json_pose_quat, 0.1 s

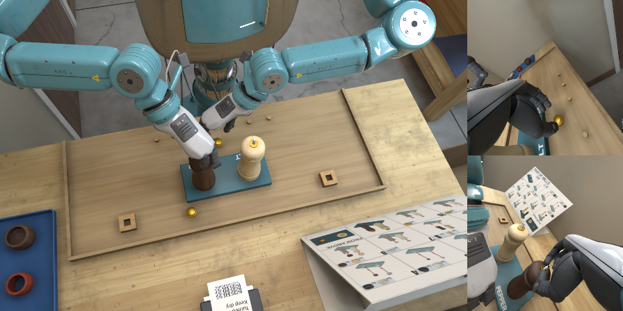R 448 -126 179, -3 8 -100, 88 48 2, 6, tips 18 31 106, 18 60 108, 7 43 68. L 348 -70 71, 0 0 -100, -26 97 0, 31, tips 15 -23 124, 24 -70 125, 6 -70 125. Base. Camera 735 -155 819, -39 13 -91, 24 97 4
{"right": {"position": [0.448, -0.126, 0.179], "rotation": [0.031, -0.510, -0.859, -0.028], "gripper": 0.006, "thumb": [0.018, 0.031, 0.106], "index": [0.018, 0.060, 0.108], "middle": [0.007, 0.043, 0.068]}, "left": {"position": [0.348, -0.070, 0.071], "rotation": [0.002, 0.131, -0.991, 0.000], "gripper": 0.031, "thumb": [0.015, -0.023, 0.124], "index": [0.024, -0.070, 0.125], "middle": [0.006, -0.070, 0.125]}, "base": [0.000, 0.000, 0.000]}

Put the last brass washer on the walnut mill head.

{"right": {"position": [0.448, -0.126, 0.180], "gripper": 0.004, "thumb": [0.018, 0.031, 0.105], "index": [0.018, 0.059, 0.108]}, "left": {"position": [0.350, -0.071, 0.060], "gripper": 0.032, "index": [0.023, -0.070, 0.125]}}
